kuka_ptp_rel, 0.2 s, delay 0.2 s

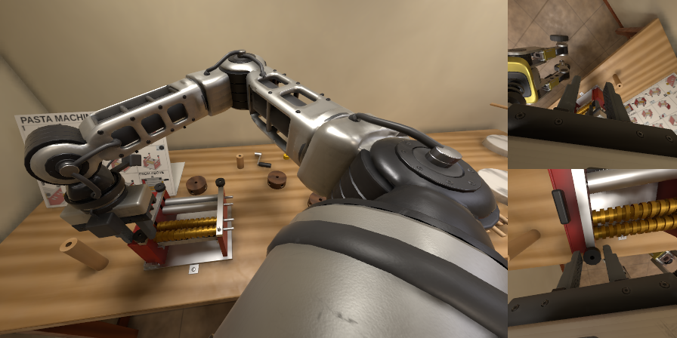R joints 97 26 -99 109 -86 83 -57, 384 -57 987, 0 0 -100, -66 -75 0, 34. L joints 138 47 -98 98 -53 111 136, 359 215 1267, 0 0 -100, 98 -17 0, 37. Torso joints 446. Base. Head -52 42. Camera 91 -66 1325, 45 -59 -67, -79 -61 0

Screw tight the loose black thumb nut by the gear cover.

R: PTP_REL {A1 -0.79, A2 0.07, A3 0.88, A4 0.07, A5 -0.54, A6 0.73, A7 -24.30}
L: PTP_REL {A1 0.01, A2 0.05, A3 0.01, A4 0.03, A5 0.00, A6 0.01, A7 0.00}
